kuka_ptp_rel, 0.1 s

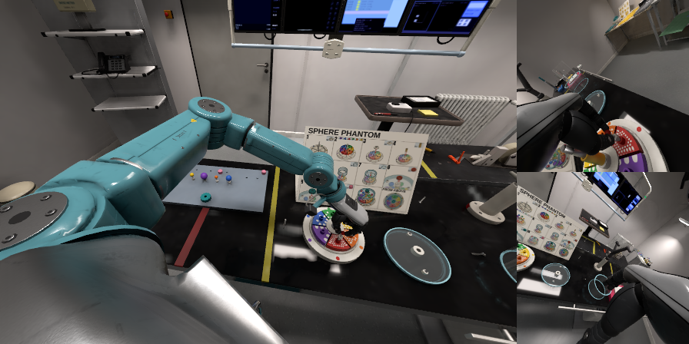R joints 25 116 11 123 110 -73 36, 341 -356 427, 0 0 -100, 100 0 0, 96, tips 15 -12 123, 21 106 124, 4 106 125. L joints 91 31 -108 100 86 -32 -2, 448 26 104, 2 -4 -100, -33 94 -4, 0, tips 16 -37 124, 16 -59 125, 7 -45 62. Torso joints 451. Base. Head 39 42. Camera 93 53 565, 58 47 -67, 63 -77 0

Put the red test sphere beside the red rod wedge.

L: PTP_REL {A1 -0.06, A2 -0.04, A3 0.00, A4 -0.06, A5 -0.03, A6 0.03, A7 -0.01}
L: GRIP(0.0)
